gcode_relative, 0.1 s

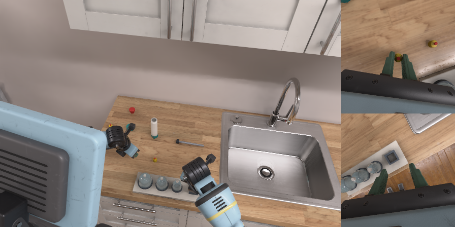R 492 -331 131, 32 -5 -95, -17 -98 -1, 51. L 622 -3 40, 36 -15 -92, -40 -92 -1, 18. Base. Camera -45 -360 1040, 69 19 -70, 29 -96 2

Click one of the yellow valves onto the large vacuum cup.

T2 G91 G1 X-16.2 Y-10.0 Z9.2 A0.0 B0.1 C-1.8 S8.9
